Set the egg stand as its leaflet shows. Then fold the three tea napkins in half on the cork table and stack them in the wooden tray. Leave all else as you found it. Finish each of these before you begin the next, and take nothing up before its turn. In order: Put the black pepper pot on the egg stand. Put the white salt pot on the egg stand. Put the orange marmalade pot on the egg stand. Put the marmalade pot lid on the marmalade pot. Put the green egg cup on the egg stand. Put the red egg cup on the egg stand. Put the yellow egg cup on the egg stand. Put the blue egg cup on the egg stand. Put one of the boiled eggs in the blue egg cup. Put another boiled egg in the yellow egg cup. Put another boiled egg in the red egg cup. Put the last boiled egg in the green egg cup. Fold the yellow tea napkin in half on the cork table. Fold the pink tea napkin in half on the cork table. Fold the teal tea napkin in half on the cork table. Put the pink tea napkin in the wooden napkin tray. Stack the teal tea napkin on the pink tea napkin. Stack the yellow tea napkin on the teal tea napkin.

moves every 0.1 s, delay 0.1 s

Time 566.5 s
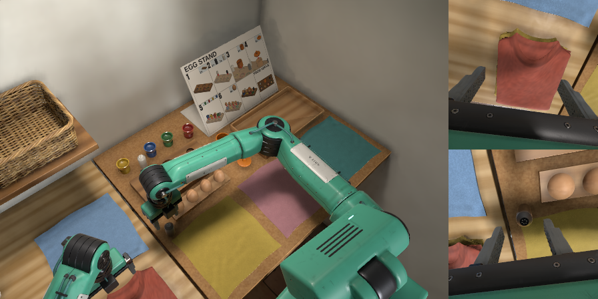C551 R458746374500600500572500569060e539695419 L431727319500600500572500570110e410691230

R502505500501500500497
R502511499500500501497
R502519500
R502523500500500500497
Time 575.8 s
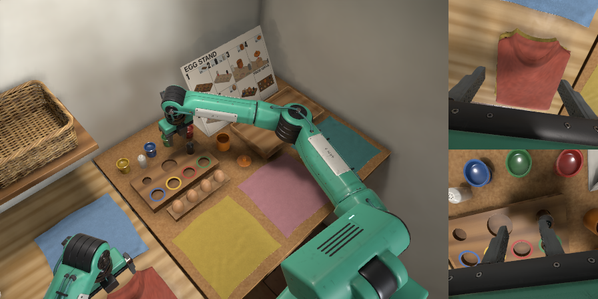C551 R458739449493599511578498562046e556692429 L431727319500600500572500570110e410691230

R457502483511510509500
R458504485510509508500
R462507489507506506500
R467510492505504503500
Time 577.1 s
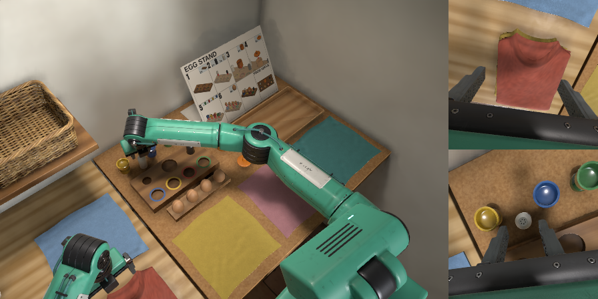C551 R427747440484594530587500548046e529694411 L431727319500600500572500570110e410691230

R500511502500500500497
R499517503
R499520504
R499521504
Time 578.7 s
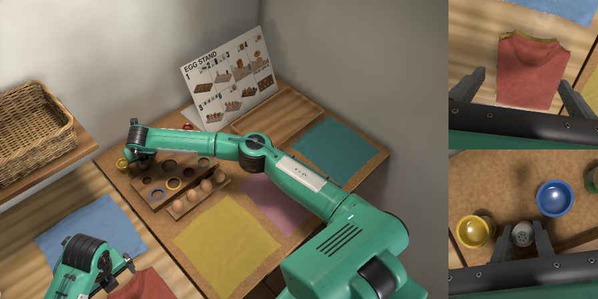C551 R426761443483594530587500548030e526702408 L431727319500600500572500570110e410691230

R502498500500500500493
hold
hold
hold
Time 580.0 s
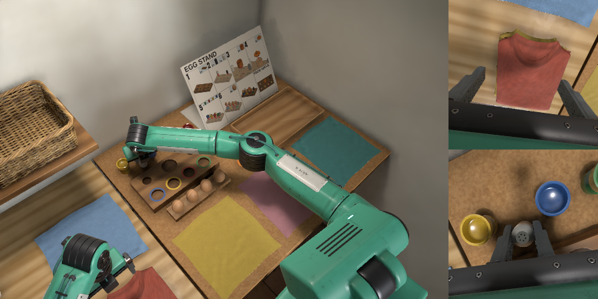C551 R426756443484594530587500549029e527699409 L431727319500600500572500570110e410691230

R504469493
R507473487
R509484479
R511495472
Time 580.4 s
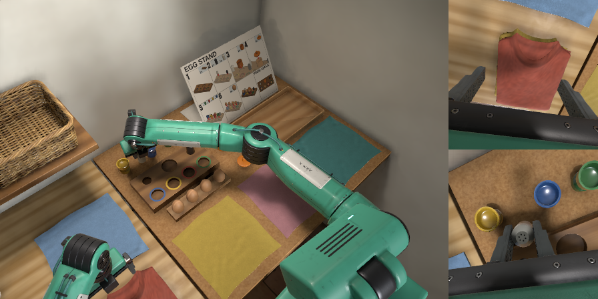C551 R427746439483594531587500548029e529695411 L431727319500600500572500570110e410691230

R511502470
R511502471
R510502474
R508501478
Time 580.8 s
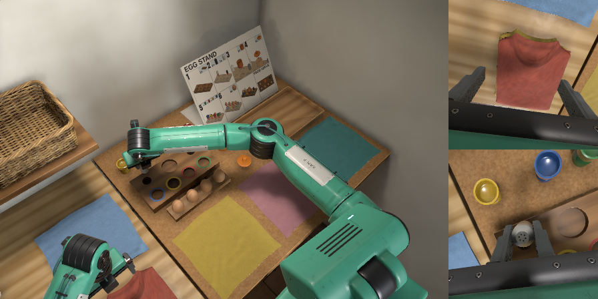C551 R432747427483594531587500548029e534694415 L431727319500600500572500570110e410691230

R506501485
R504501490
R503500495
hold
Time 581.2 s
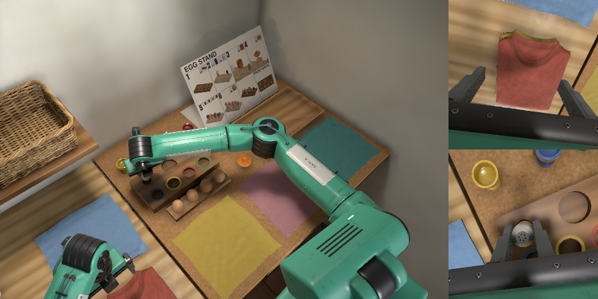C551 R433748421484594530587500548029e535694416 L431727319500600500572500570110e410691230

hold
hold
R501503500
R500507500
R500510500
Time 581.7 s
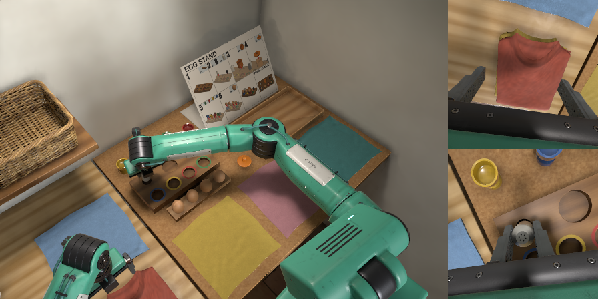C551 R433749421484594530587500548029e535694416 L431727319500600500572500570110e410691230

R501510500
R502510500
R502510500
R501508500
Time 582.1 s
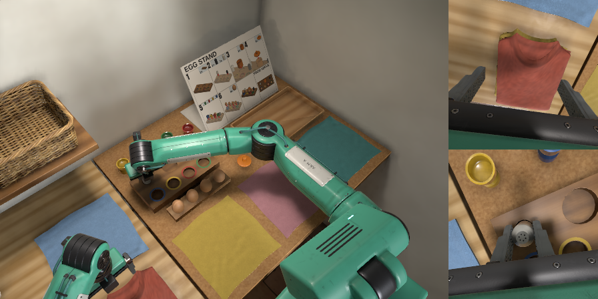C551 R433753421484594530587500548029e535696416 L431727319500600500572500570110e410691230

R501506500
R501503500
hold
hold
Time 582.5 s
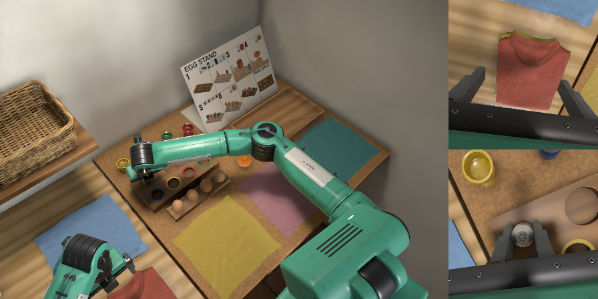C551 R433756421483594530587500548029e535698416 L431726319500600500572500570110e410691230

hold
R502501500500500500517
hold
hold
hold
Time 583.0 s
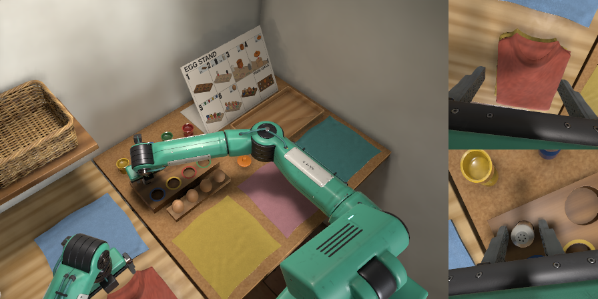C551 R433756421484594530587500548046e535698416 L431727319500600500572500570110e410691230

hold
hold
R501499500
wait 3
R502493499
R504486498
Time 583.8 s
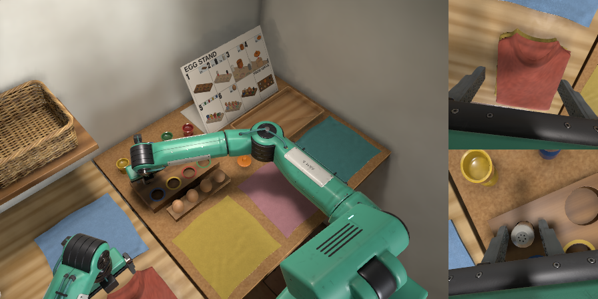C551 R433756421484594530587500548046e535698416 L431727319500600500572500570110e410691230

R505475496
R508469495500499500503
R515468500498499499500
R523471507497499499507
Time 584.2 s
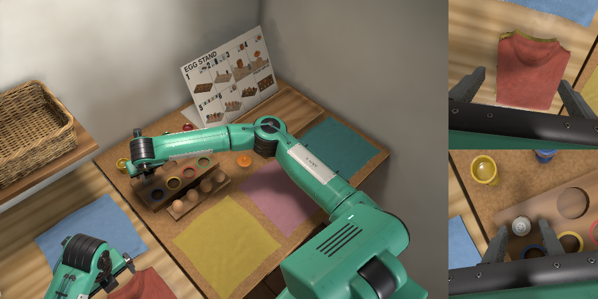C551 R435746420483594530587500549049e537693417 L431727319500600500572500570110e410691230

R532482517495499498500
R539492524494499496505
R544498528493498495500
R544499528493498496506
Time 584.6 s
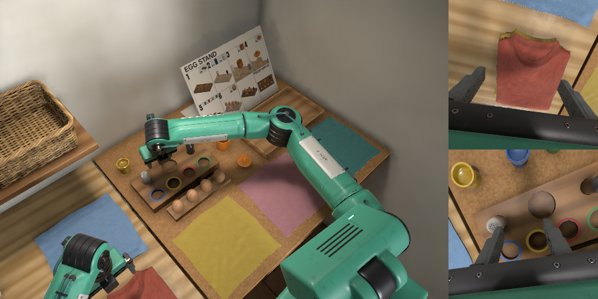C551 R449740428487596523586500551059e547690424 L431727319500600500572500570110e410691230

R545499529493498496500
R546499530493498496505
R546498529493498496500
R545498529493498495505
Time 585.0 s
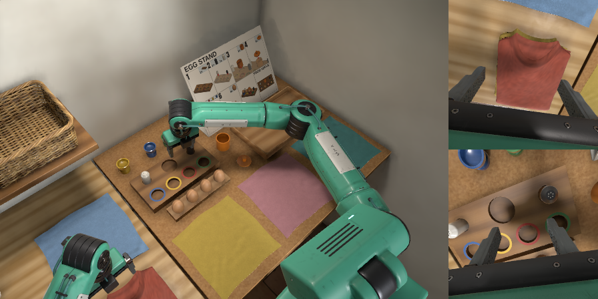C551 R467740440492599513585500553070e563691432 L431727319500600500572500570110e410691230

R544498529493498495500
R544500529494499496503
R541503528495499497500
R537507526496499497500
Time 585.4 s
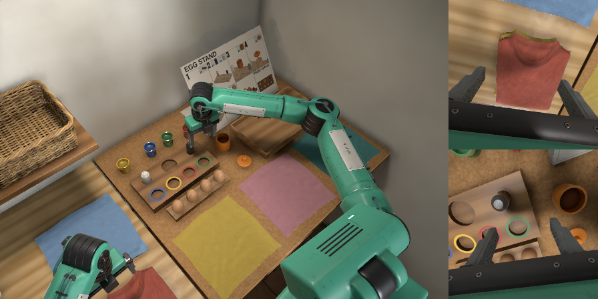C551 R485739453498600503583500555078e577692436 L431727319500600500572500570110e410691230

R531511524
R526514522499500499500
R522513519
R518511515
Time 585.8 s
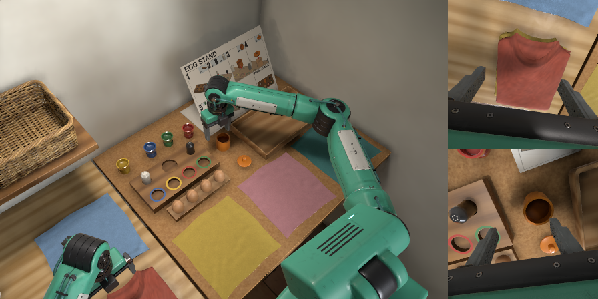C551 R497745463500600500583500556078e587694437 L431727319500600500572500570110e410691230

R512508509
R508505506
R504501503
hold
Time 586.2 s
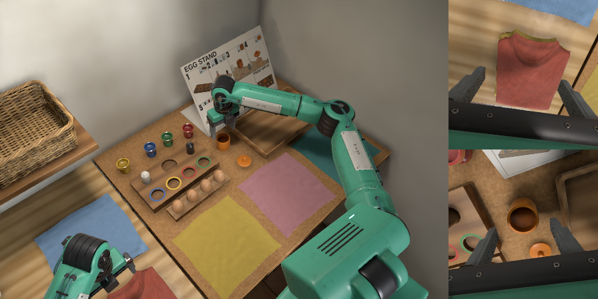C551 R502748467500600500583500556078e591696438 L431726319500600500572500570110e410691230

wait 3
R500499498
R499500498
hold
hold
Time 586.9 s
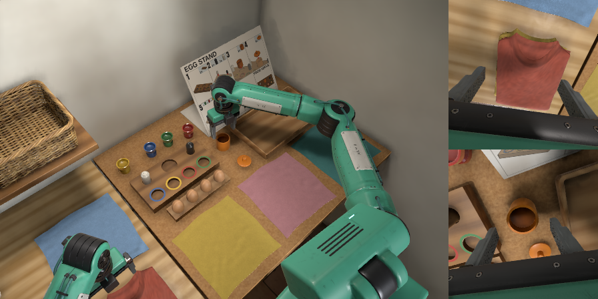C551 R502748467500600500583500556078e591696438 L431726319500600500572500570110e410691230

hold
R501504499
R501510499500500500497
R501517500
R501521500500500500497
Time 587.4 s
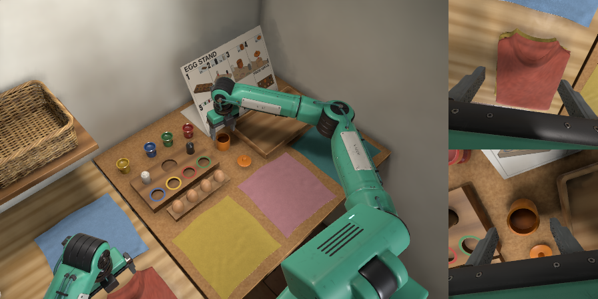C551 R502750467500600500583500556076e591697438 L431726319500600500572500570110e410691230

R501522499
R500519499
R501514499
R501509499
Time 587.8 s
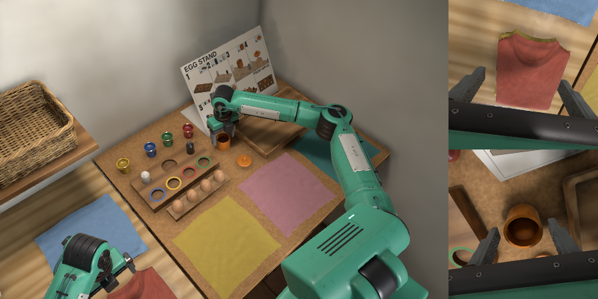C551 R502759467500600500583500556073e590701438 L431726319500600500572500570110e410691230

hold
hold
R500499499500500500460
R500499500500500500460
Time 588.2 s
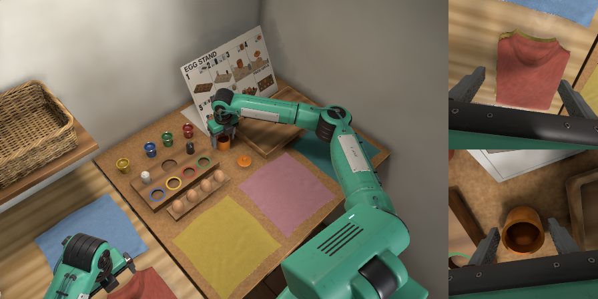C551 R502762467500600500583500556073e590702438 L431726319500600500572500570110e410691230

R501499500500500500460
R501499499500500500490
R501499499500500500490
R501499499500500500490
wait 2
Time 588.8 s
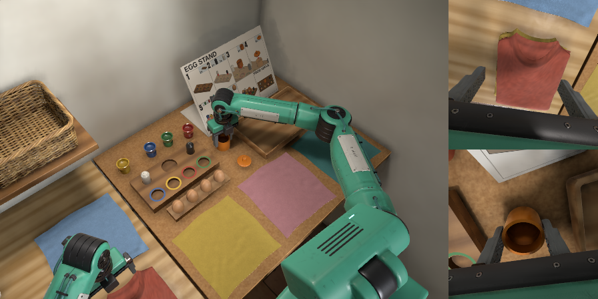C551 R502762467500600500583500556056e590702438 L431727319500600500572500570110e410691230

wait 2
R501494499
R501487499
R500477499
R499468498
R498459497
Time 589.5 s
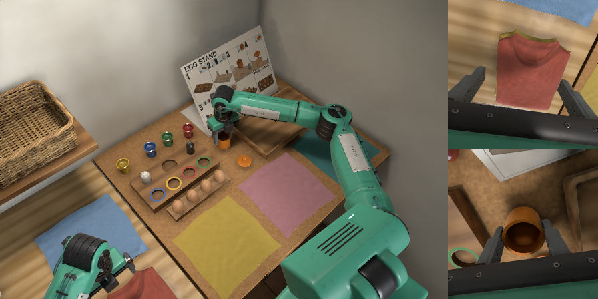C551 R502757467500600500583500556056e590700438 L431727319500600500572500570110e410691230

R495455495
R485460489
R473470483
R463484478
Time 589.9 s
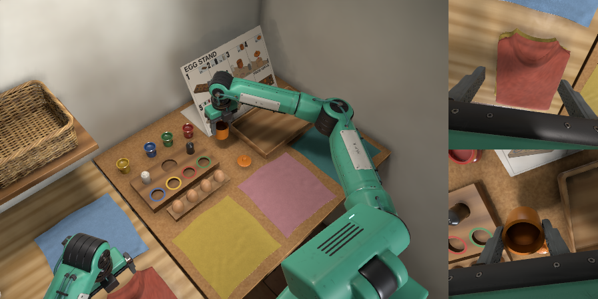C551 R498741465500600500583500556056e588694437 L432726319500600500572500570110e410691230

R459494475
R458498473
R458498473e459496489
R457498474e458496487 Le500498500
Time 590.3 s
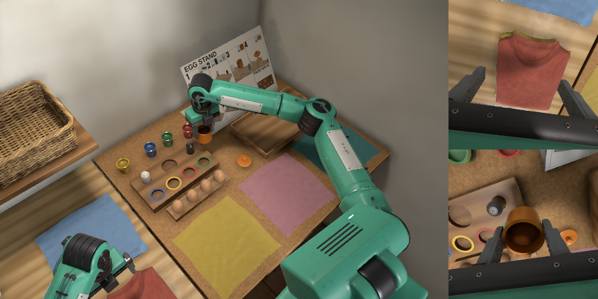C551 R480737453501600500583500556056e568691433 L431727319500600500572500570110e410691230

R458499474e457498485
R459499474
R463502477
R469507482
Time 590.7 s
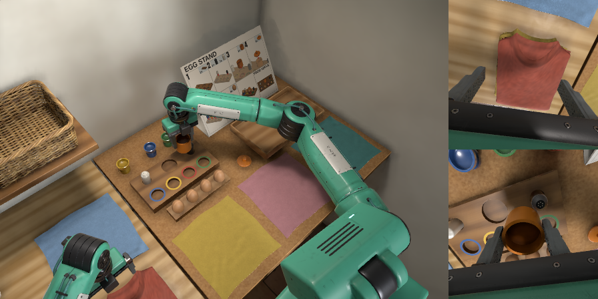C551 R464737444501600500583499556056e556690429 L431727319500600500572500570110e410690230

R477515486
R487519491
R494519496
R497514498
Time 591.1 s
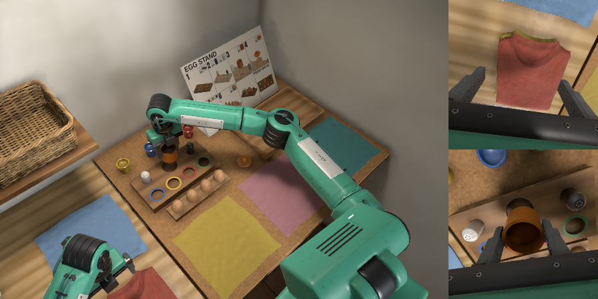C551 R453743437501600500583499556056e546692423 L431727319500600500572500570110e410690230

R499509499
hold
hold
hold
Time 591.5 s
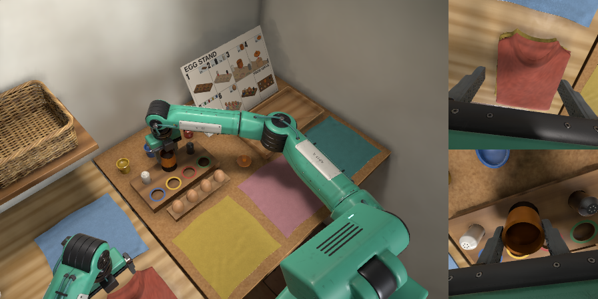C551 R452747437500600500583500556056e544695423 L431727319500600500572500570110e410690230

R501499499
hold
R502499500
R502499500
R502499500
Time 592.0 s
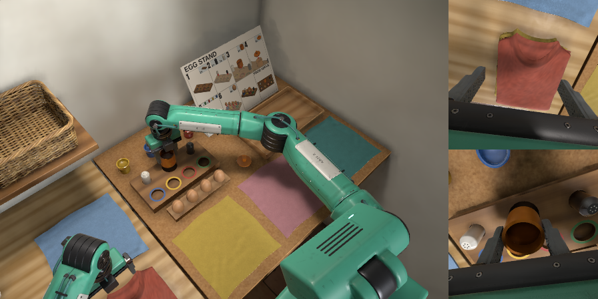C551 R452748437500600500583500556056e544695423 L431727319500600500572500570110e410690230

hold
hold
R502503499
R502507499
R502510500
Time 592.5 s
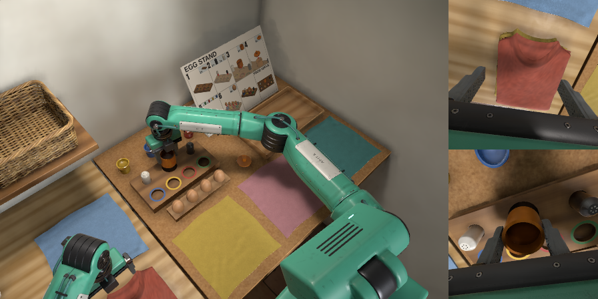C551 R452749437500600500583500556056e545695423 L431727319500600500572500570110e410690230

R501510500
R501511500
R502510500
R502509500
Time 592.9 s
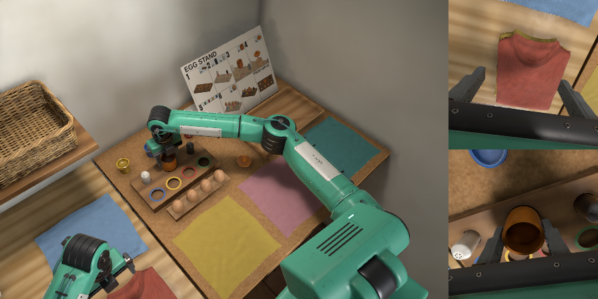C551 R452754437500600500583500556056e545698423 L431727319500600500572500570110e410690230

R502507500
R501504499
hold
hold
R501501500500500500517
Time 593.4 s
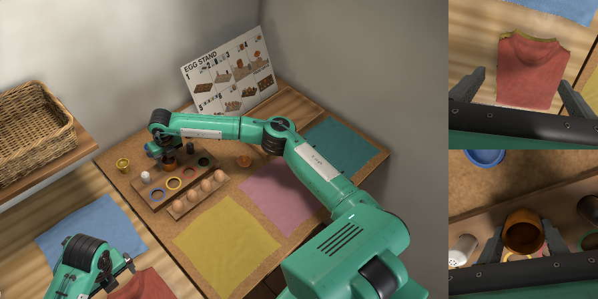C551 R452756437500600500583500556056e545699423 L431726319500600500572500570110e410690230

hold
hold
hold
R502498499
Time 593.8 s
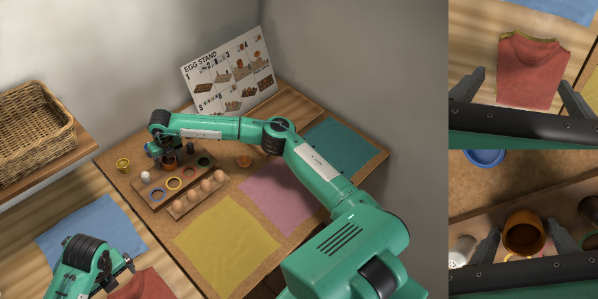C551 R452757437500600500583500556073e545700423 L431727319500600500572500570110e410691230

hold
hold
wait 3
R502498501
hold
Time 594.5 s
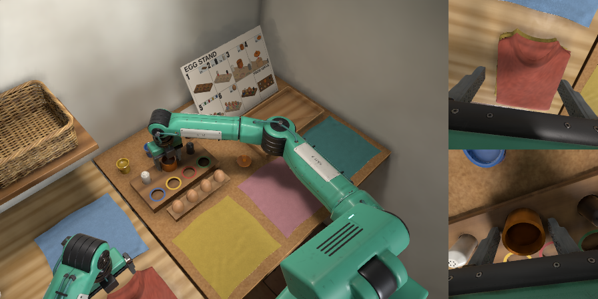C551 R452757437500600500583500556073e545700423 L431727319500600500572500570110e410690230

hold
hold
R501493499
R501486499
R502475499
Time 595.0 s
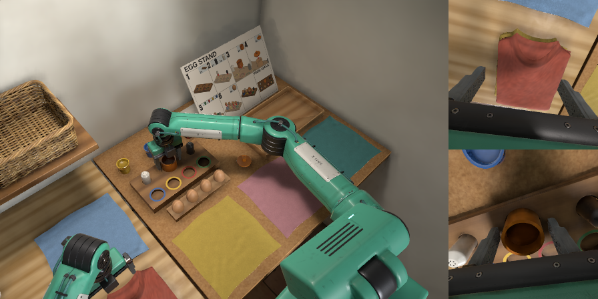C551 R452756437500600500583500556073e545699423 L431727319500600500572500570110e410691230

R504469500500500501497
R512468502
R524473503500500500494
R537484505
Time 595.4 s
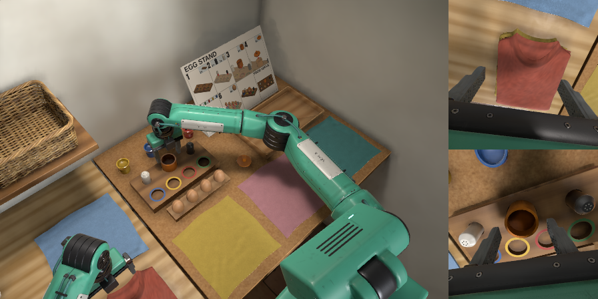C551 R454745437499600500583500556070e547694424 L431727319500600500572500570110e410690230

R546495507500500500495
R551501507
R554502507499500500494
R554502507
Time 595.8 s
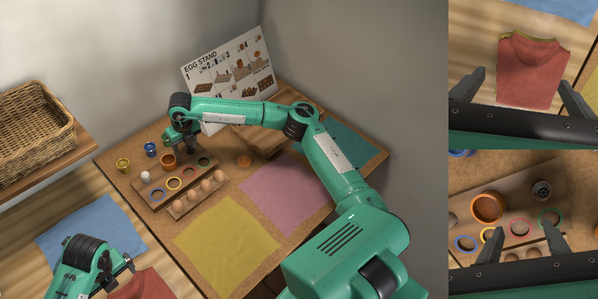C551 R471741440499600501583500556059e565693432 L431727319500600500572500570110e410691230

R554502508500500499494
R554502507
R554503507500500499495
R552505507499500500500
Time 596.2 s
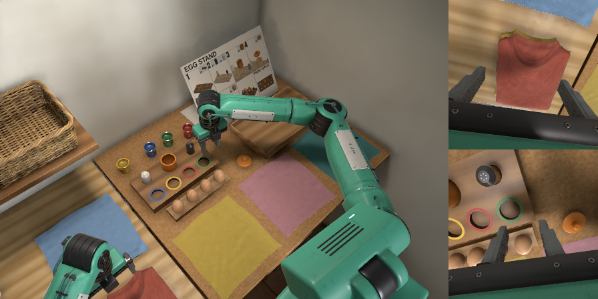C551 R493742444500600501583500556047e586694437 L431727319500600500572500570110e410691230

R549508506499500500497
R541514505
R533519503
R525520502
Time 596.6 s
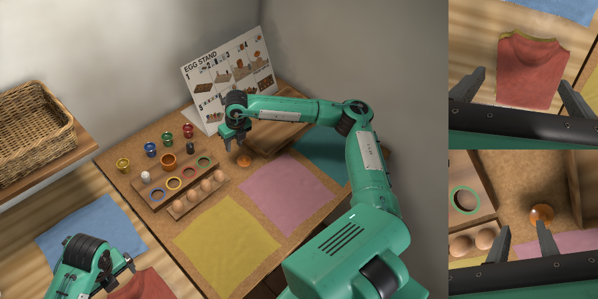C551 R513745447499600500583500556039e606696438 L432726319500600500572500570110e410691230

R519517501
R512512500
R507508499500500500497
R504504499
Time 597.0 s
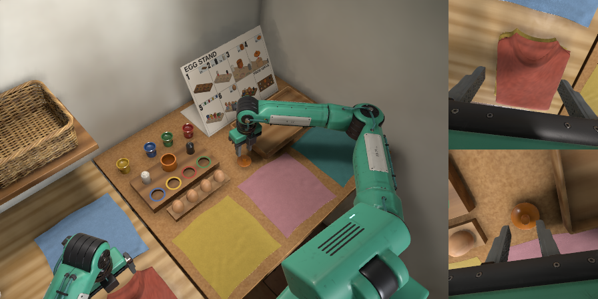C551 R521753448500600500583500556039e614699437 L431726319500600500572500570110e410691230

hold
hold
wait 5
R499499499
hold
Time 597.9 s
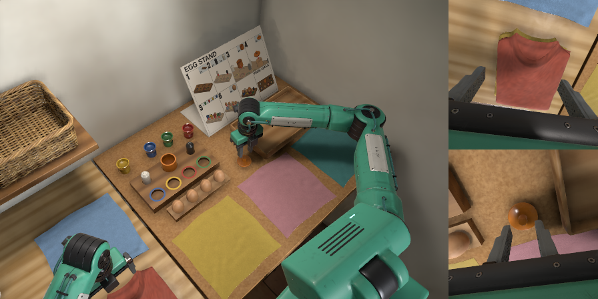C551 R522754448500600500583500556036e615700436 L431726319500600500572500570110e410691230

hold
hold
R501505499
R501512499500500500496e499502500
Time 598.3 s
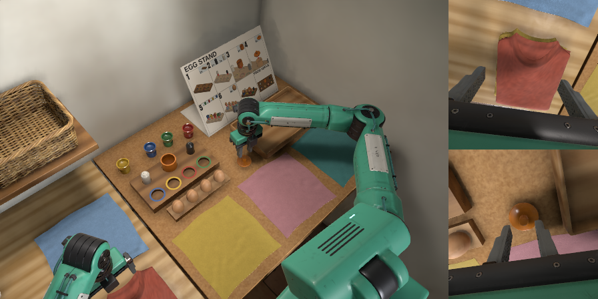C551 R522754447500600500583500556036e615700436 L431726319500600500572500570110e410691230

R501518499e499504500
R501519500e498506500
R501517499e498507500
R501510499
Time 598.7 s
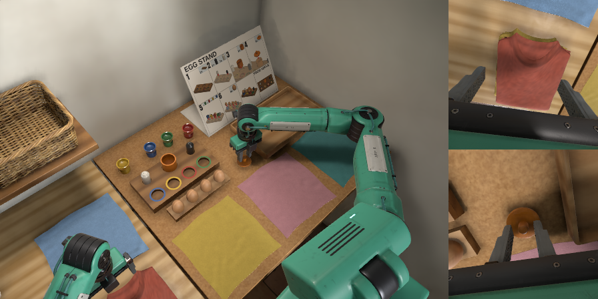C551 R522762447500600500583500556032e615701436 L431727319500600500572500570110e410690230

R501505499
hold
hold
R500499500500500500494
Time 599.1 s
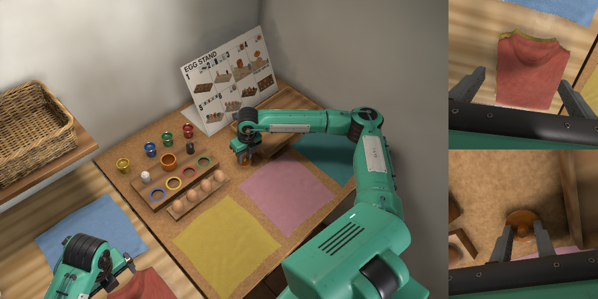C551 R522764447500600500583500556032e615702436 L431726319500600500572500570110e410690230

hold
R501499499500500500494
R501499499
R501499499500500500494
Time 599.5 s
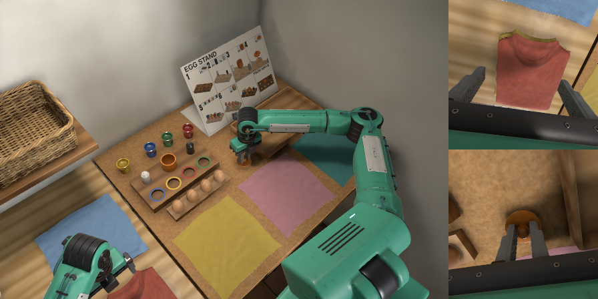C551 R522764447500600500583500556020e615702436 L431726319500600500572500570110e410690230

hold
R500499499500500500495
hold
R500499499500500500495
R501499499500500500504
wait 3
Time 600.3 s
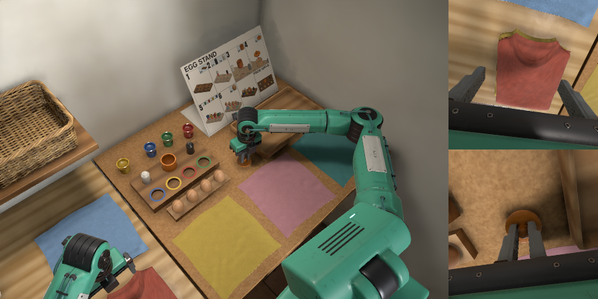C551 R522764447500600500583500556015e615702436 L431726319500600500572500570110e410690230

R500493500
R499486499
R498476498
R496468498
R493460497
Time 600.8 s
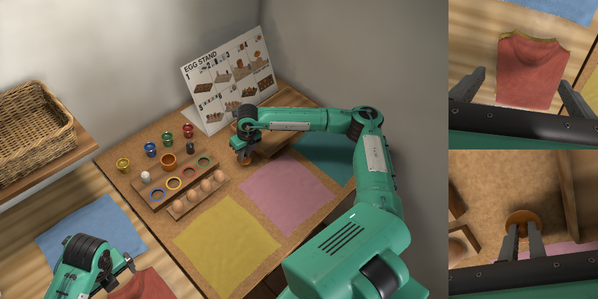C551 R521759447500600500583500556015e614701436 L431727319500600500572500570110e410690230

R488456497
R474462495
R461474494e458488504
R452486492e451491503 Le500500501
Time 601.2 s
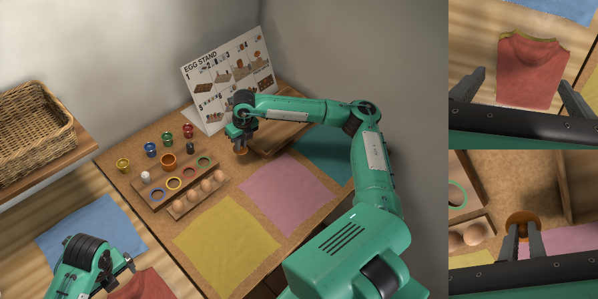C551 R515743446500600500583500556015e608695437 L432726319500600500572500570110e410690230

R450492492
R449496492
R449495492
R449496492
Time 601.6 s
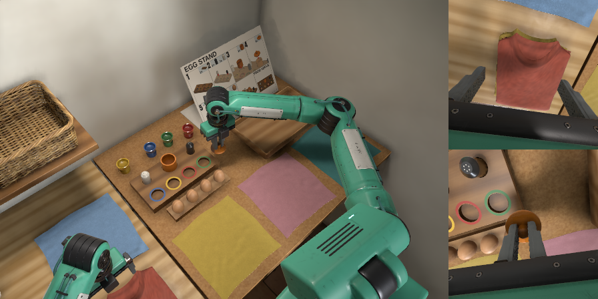C551 R494739443501600500583500556015e587692437 L431727319500600500572500570110e410690230

R449496493
R450497493
R452497493
R458498494
